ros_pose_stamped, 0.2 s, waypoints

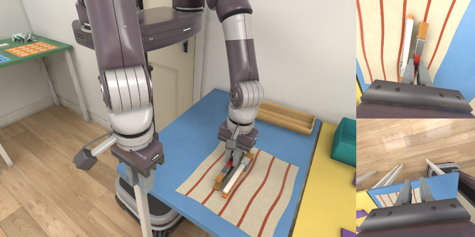R 408 -375 149, -1 0 -100, -100 -7 1, 24. L 475 -90 47, -1 1 -100, -100 -9 1, 13. Base. Camera 657 -536 518, -55 61 -58, 74 67 0
right_pose: {position: {x: 0.4075, y: -0.3746, z: 0.1495}, orientation: {x: 0.733, y: -0.680, z: -0.004, w: 0.001}}
right_gripper: {position: 0.0242}
left_pose: {position: {x: 0.4748, y: -0.0896, z: 0.0472}, orientation: {x: -0.737, y: 0.676, z: 0.006, w: 0.000}}
left_gripper: {position: 0.0133}
base: {forward: 0.0000, left: 0.0000, turn_left: 0.000}

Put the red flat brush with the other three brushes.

right_pose: {position: {x: 0.4077, y: -0.3743, z: 0.1494}, orientation: {x: 0.733, y: -0.680, z: -0.005, w: 0.001}}
left_pose: {position: {x: 0.4763, y: -0.0946, z: 0.0270}, orientation: {x: -0.737, y: 0.676, z: 0.003, w: -0.002}}
left_gripper: {position: 0.0233}
